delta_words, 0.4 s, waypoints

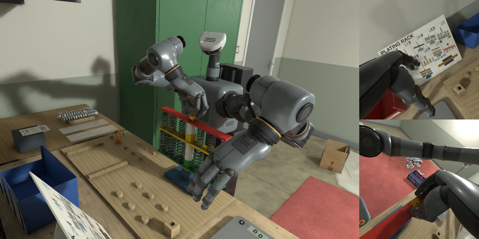R 64 280 772, 8 99 13, 93 -2 -37, 29, tips 17 24 124, 26 69 124, 6 70 124, -13 40 67. L 98 313 425, -16 97 20, 80 0 60, 96, tips 17 13 122, 29 -106 123, 6 -107 125, -18 -107 121. Camera 1486, 2 38 93, 100 -6 0

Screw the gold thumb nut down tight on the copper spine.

R left 1 ccw 13t501499500i500500500m500500500r500500500 L right 0
